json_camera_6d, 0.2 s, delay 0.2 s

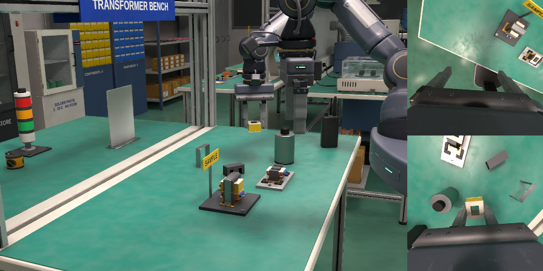R 150 -36 1377, 3 97 25, -100 4 -3, 37. L 174 -29 880, 2 97 24, 4 -25 97, 110. Base. Camera 429, -2 -97 -24
{"right": {"position": [0.150, -0.036, 1.377], "rotation": [0.041, 0.246, -0.968, -0.999, 0.037, -0.033], "gripper": 0.037}, "left": {"position": [0.174, -0.029, 0.880], "rotation": [-0.999, 0.012, 0.049, 0.044, -0.246, 0.968], "gripper": 0.110}, "base": [0.000, 0.000, 0.000]}

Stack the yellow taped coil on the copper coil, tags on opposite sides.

{"right": {"position": [0.153, -0.029, 1.335], "rotation": [0.338, 0.222, -0.915, -0.941, 0.101, -0.324], "gripper": 0.030}, "left": {"position": [0.174, -0.029, 0.881], "rotation": [-0.999, 0.011, 0.049, 0.045, -0.246, 0.968], "gripper": 0.110}, "base": [0.000, 0.000, 0.000]}
